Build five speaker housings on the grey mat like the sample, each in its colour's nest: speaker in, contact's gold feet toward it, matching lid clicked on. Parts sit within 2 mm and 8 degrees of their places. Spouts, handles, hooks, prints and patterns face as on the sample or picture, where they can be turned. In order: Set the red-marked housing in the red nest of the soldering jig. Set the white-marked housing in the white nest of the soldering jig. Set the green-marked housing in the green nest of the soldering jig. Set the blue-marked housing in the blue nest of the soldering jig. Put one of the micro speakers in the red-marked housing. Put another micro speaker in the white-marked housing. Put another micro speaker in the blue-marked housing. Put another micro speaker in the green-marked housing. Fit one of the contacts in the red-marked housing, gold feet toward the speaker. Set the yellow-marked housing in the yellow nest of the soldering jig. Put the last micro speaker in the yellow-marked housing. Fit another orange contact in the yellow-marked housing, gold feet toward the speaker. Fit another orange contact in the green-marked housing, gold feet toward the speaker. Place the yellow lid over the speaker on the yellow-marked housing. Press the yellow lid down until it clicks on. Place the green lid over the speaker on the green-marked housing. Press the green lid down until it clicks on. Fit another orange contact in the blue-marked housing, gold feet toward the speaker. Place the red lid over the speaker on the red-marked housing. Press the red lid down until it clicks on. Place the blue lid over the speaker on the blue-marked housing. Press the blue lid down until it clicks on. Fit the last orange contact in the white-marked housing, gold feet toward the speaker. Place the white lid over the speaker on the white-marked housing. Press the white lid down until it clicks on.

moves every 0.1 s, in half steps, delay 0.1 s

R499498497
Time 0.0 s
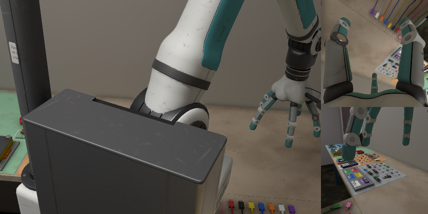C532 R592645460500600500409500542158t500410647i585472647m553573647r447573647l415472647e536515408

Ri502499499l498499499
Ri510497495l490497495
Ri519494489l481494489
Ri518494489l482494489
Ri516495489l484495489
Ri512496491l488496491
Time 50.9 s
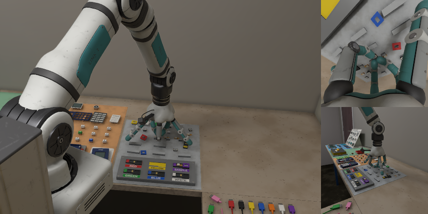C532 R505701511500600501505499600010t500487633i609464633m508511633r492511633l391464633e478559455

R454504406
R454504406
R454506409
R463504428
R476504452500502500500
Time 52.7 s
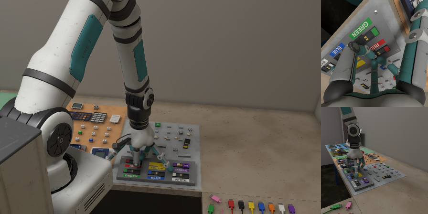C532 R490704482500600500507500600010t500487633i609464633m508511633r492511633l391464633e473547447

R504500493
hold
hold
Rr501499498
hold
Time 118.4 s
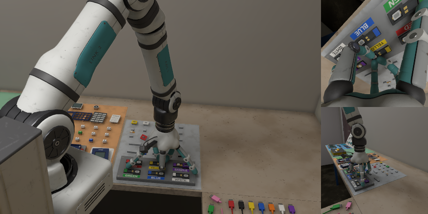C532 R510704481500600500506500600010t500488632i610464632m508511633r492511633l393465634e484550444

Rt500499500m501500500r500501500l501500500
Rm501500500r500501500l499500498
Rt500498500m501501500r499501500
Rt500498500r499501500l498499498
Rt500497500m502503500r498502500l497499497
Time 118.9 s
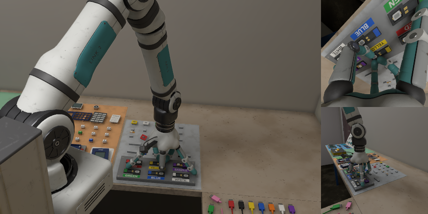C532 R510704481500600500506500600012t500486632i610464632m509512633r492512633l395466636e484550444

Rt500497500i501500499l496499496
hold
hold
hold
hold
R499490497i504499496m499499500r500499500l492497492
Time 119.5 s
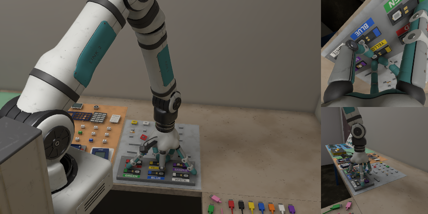C532 R510704481500600500506500600018t500483633i608465633m510514633r490514633l396466637e484550444

R500482500500496500500t500501499i503499497m499499499r501499499l493497494
R502482516500480500500i502499498l494498495
R504488538500458500500r501499499l497499497
R509492570500428500500t500500501i505499496r500500501l496499496
R512496593500400500500t500501500i504499497r500499500l498499498
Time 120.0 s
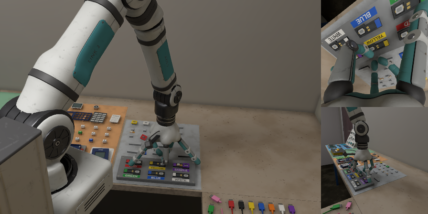C532 R511701487500600500484500599016t500484632i608465634m510513632r491513632l390464632e482549444

R513498606500388500500i502499498m500499500l501500501
R512498607502386501500i499500501m499499500l504501503
R513498606502386501500l503501503
R512498600503392499500i503499497m500501500l497499497
R510498578503414499500i502499498m500500499r501499500l498500498
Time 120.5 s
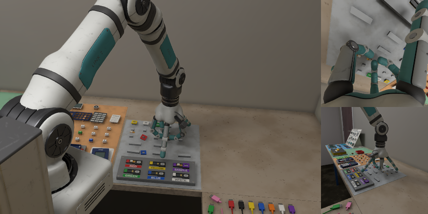C532 R515701516499600499407500535015t500485632i610464632m509513632r491512632l391464633e482561455

R506498549501442498500i501500499m500499500
R505498522501472498500i499500500m500499500l500501500
R503498507502492501500
R501498498t500501500l498499498
Rt500500501i506498495l494497495
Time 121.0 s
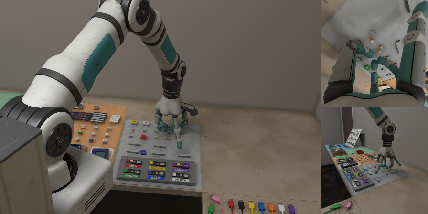C532 R516701526500600500400500499014t500485632i606465635m509512632r491511632l393466635e481568460

Rt500501500i505499495l495498496
Rt500500501i504499497m500500501l496499497
Ri504499496r500501500l496499496
hold
Ri504499496l497499497
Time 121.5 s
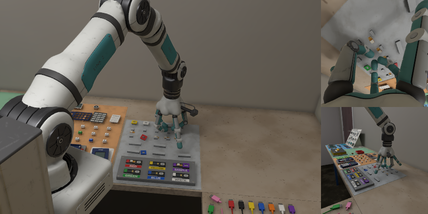C532 R516701525499600500400499500014t500485633i610464632m509512633r492512632l390464632e481568459

hold
hold
R489510488
R479520477
R483524482
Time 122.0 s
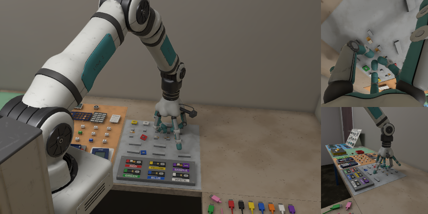C532 R514703524499600500400499500014t500485633i613463629m509512633r491512632l389464631e481568460

R494520494
R499518497
R501514498
hold
hold
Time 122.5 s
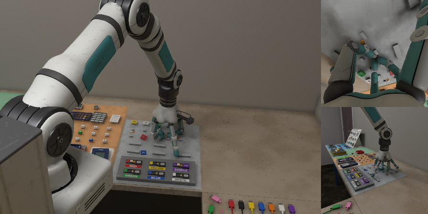C532 R513708523499600500400499500014t500485633i613463629m509512633r491512632l389464631e481570461

hold
Rt500504500m498497500r502497501l499499498
Rt500505500m497496500r503496501
Rt500506500m497496500r503496500
Rt500506499m496496499r503495499
Rt500506499m496496499r504495500
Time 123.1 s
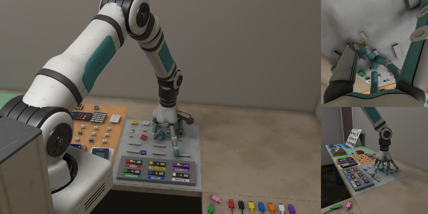C532 R513708523500600500400500500006t500490633i613463629m507509633r493509633l391464633e481570461

Rt500501498i500500501m498499498r502499498
Rt500502497i497501503r502498497l498500498
Ri495502505l499500499
Ri496501503
hold
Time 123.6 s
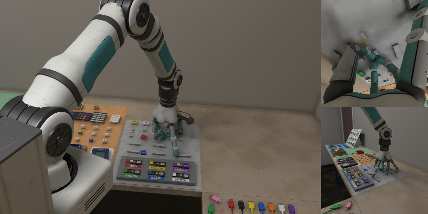C532 R513708523499600500400499500005t500491633i610464632m507509633r493508633l393465634e481570461

hold
R499494497
R499486497i503499497r501499499l498499498
R501478498
R500472496
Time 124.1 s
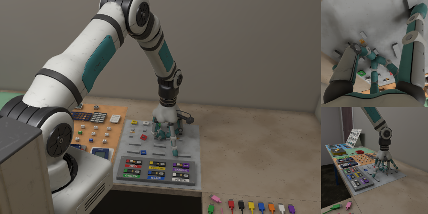C532 R513707523500600500400500500005t500491633i605466636m507509633r493509633l394465635e481569460

R496470481
R492472461500502500500
R488482433500504500500m499499499r502498498
R484494411500504500500
R479500399500504500500
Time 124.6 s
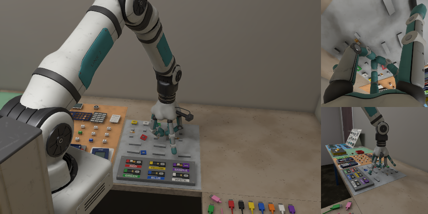C532 R511701515500600500400500501005t500491633i604466637m507509633r493509634l395465636e480561455

R479502399500504500500
R478504400500504500500
R479506403498504499500
R485506424
R489504450499502502500
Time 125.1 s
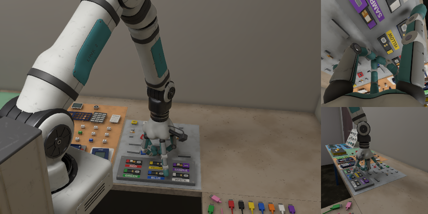C532 R505702488500600501400500505005t500491633i604466637m507509633r493509633l395465636e479549446

R495502475
hold
R499498497
hold
hold
hold
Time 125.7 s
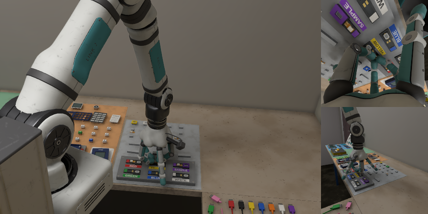C532 R503702482500600500400500506005t500491633i604466637m507509633r493509633l395465636e480548444

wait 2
R499502497
R499506497
R499508497
R499506497
R503502499
R503502502
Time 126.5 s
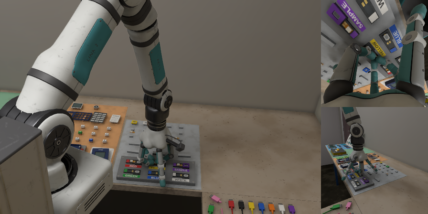C532 R503704481500600500400500506005t500491633i604466637m507509633r493508633l395465636e480549445

R503500502
hold
hold
hold
hold
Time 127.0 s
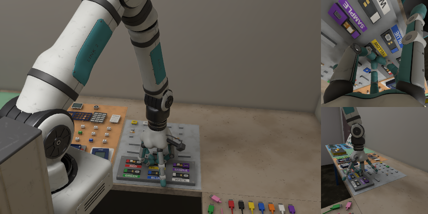C532 R504704482500600500400500506005t500491633i604466637m508509633r493508633l395465636e480549445

Rt500501499i502499498m499499499r501499499l498500499
Rt500499500i501500500m500499500r500499500l499500500
Rm500501500r500501500
Rm501501500r499501500
Rt500498500m501502500r499502500
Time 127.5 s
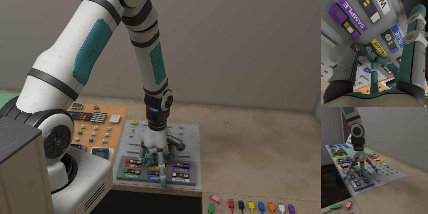C532 R504704482500600500400500506006t500490633i604466637m508509634r493508633l394466636e480549445

Rt500494500i504498496m502504500r498504500l496499496
Rt500493500i506498495m502504499r497505499l495498496
Ri506498494l496499497
Ri505499496r499502500l496499497
Ri503499497l496499496
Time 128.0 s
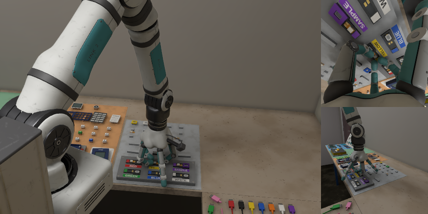C532 R504704482500600500400500506017t500484633i610464632m510513633r490513632l393465635e480549445

Rl496499496
hold
Ri502499498
Ri503499498
Ri504499496
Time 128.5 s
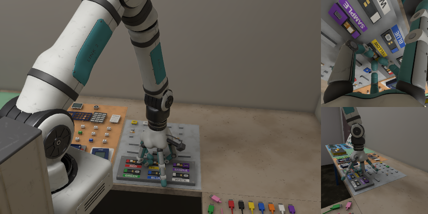C532 R504704482500600500400500506018t500483633i610464632m510514632r490514633l392465634e480549445

R501494498i502500498l495498495
R499486497t500501499i499500501m499499499r501499499l496499497
R496482507t500501500i500499500m499499500r501499500l495498496
R489484524501500498500i499500500
R480490546t500501500i498501502m499500500r500499500l500500499
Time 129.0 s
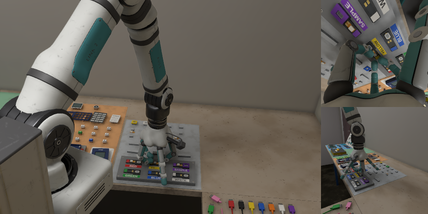C532 R504702483500600500400500506017t500484632i612463629m510513632r491513632l389464631e479548444

R468496572499498497500t500501500i501500499m499499500r501499500l499499499
R460500588t500501499i501500500r501499499l499500499
R458498594499498497500i498501502l499500499
R459498593501498498500t500501500i500500499l498499498
R459498593502498497500t500501500i499500501r500499500l501500501
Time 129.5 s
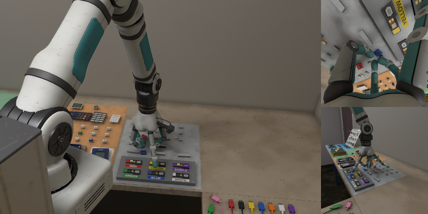C532 R495701503502600499400502505014t500485632i612464630m509513632r491512632l389464631e472552453

R459498593502498497500i500500499l502501502
R459498593501498498500t500500501i504499496r500500501l499500499
R465498580501498498500i503499497
R475498558501498498500
R487498532
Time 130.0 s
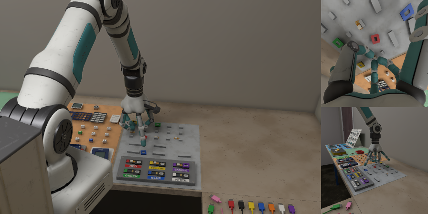C532 R485701528505600499400505503013t500485633i612464630m509512632r491512633l388464630e464562463

hold
hold
hold
hold
hold
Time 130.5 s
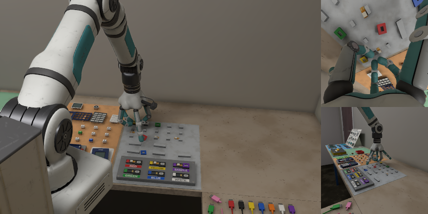C532 R483701532505600500400505502014t500485633i613463629m509512632r491512633l387463629e463564464

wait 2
R491508487500504500500
R482520479500506500500
R486524484
R495522492
R501518498
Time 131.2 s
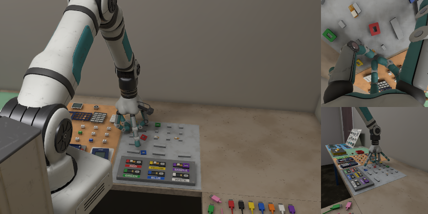C532 R480705530505600500400505505014t500485633i613463629m509512632r491512633l387463629e462565465

R501512498
hold
R499500497
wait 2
Rt500502500m499499500r501498500
Rt500505500m497496500r503496500
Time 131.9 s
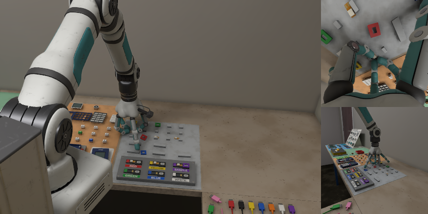C532 R480708530505600500400505505013t500485633i613463629m509512632r491512633l387463629e462567466

Rt500505500r503496500
Rt500505500m497496500r503496500
Rt500505500m497496500r504495500
Rt500501499m499499499r501499499
Rt500502497i497501502r502499497l503501502
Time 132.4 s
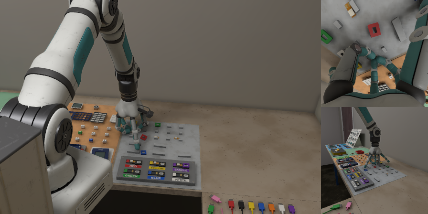C532 R480708530505600500400505505005t500491634i613463629m507509634r494508635l387463629e462567466

Ri496502504m498499497l504501504
Ri495502504m499499498l505501504
Rl504501504
Ri496501503l503501502
Rl502501502
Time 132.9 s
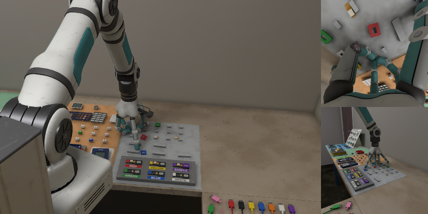C532 R480708530505600499400505505005t500491633i608465633m507510633r494508633l392465633e462567466

R501494498m499499499l499500499
R501492498
R501488498
R501486498
R501480498
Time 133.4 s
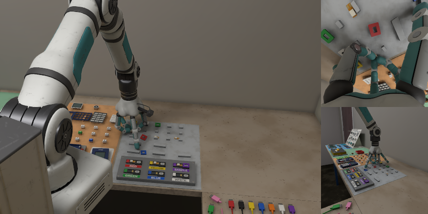C532 R480706530505600500400505505005t500491632i606466635m508510633r494508633l394466635e462566466

R502476494
R502474478
R502474456
R505484425501500503500
R508494398
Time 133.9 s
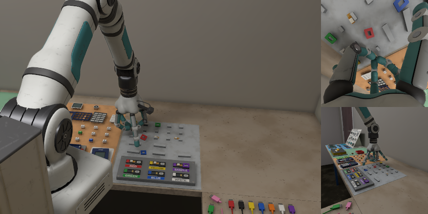C532 R480701523505600500400505505005t500491632i606466635m508510633r494508633l394466635e462560462

R509498387500502504500
R506500387
R507502386
R507502386501500503500
R508504388500500504500
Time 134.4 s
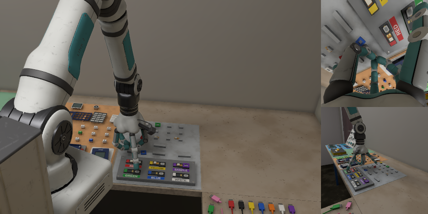C532 R482701493502600500400502506005t500491632i606466635m508510633r494508633l394466635e465548451

R508506391
R505504415499500502500
R504502443
R502502471
hold
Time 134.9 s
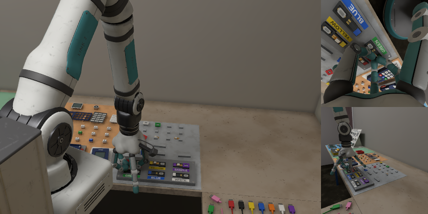C532 R483702471500600500400500506005t500491632i606466635m508510633r494508633l394466635e470543443

hold
hold
hold
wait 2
R500502500
R498506499
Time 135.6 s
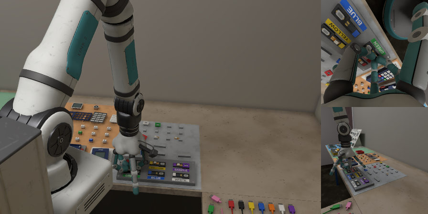C532 R483703471500600500400500506005t500491632i606466635m508510633r494508633l394466635e470543443

R499508497
R499506497
R503502499
R503500502
R503500502
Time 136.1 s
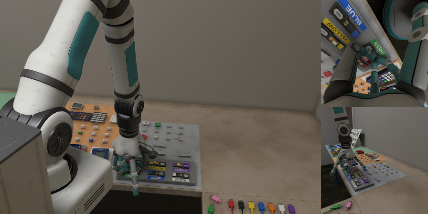C532 R483704471500600500400500506005t500491632i606466635m508510633r494508633l394466635e470544445

hold
hold
hold
hold
hold
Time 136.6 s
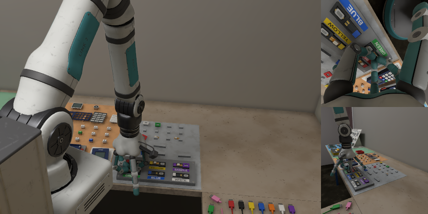C532 R483704472500600500400500506005t500491632i606466635m508510633r494508632l394466635e471544445

hold
Rt500501499i499500501r501499499
Rt500501500m499499500r501499500l499500499
Rt500499500i500500499m501500500r500501500l499500500
Ri500500499
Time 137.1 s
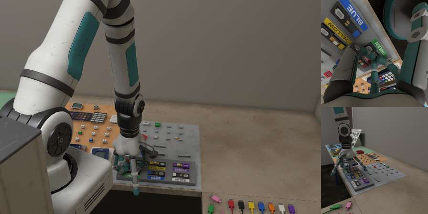C532 R483704472500600500400500506005t500491632i606466635m508510634r494508633l395466636e471544445

Ri501500499m501501500r499501500
Rt500495500i504499498m502504499r497504500l496499497
Rt500493500m502505499r496505500l495498496
Ri505498496m501503499l495498496
Ri503499497m500501500l497499497
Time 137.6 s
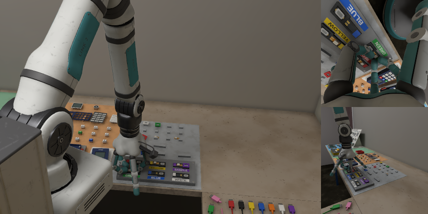C532 R483704472500600500400500506015t500485632i610464632m510513632r491512632l390465632e471544445

Rl498499498
Ri503499497
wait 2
R501490498t500498500m501502500r499502500
R500482500500502500500t500496500m502503500r498503500
R500482514500512500500
